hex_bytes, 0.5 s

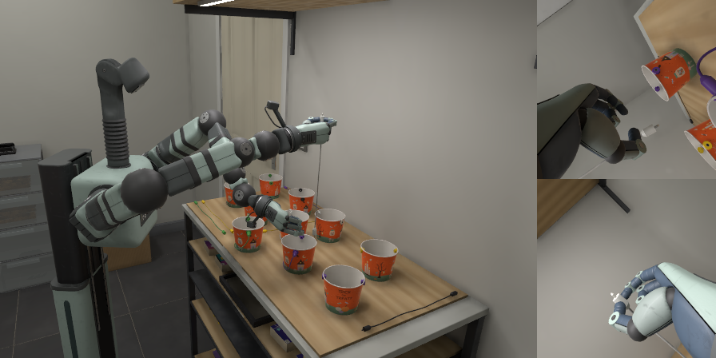R 148 180 1028, 36 -17 92, 93 0 -36, 2, tips 16 27 91, 17 46 92, 6 37 53, -9 36 47. L 109 491 1019, 93 34 13, -14 0 99, 13, tips 14 -21 91, 14 -58 92, 5 -37 62, -8 -34 55. Base. Camera 677, 1 32 95, 100 -2 0

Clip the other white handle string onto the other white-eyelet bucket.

8037FD7FD800800800FFF8008008008008008008008008008008008007FF80381A800800800D60800800800800800800800800800800800800800800800
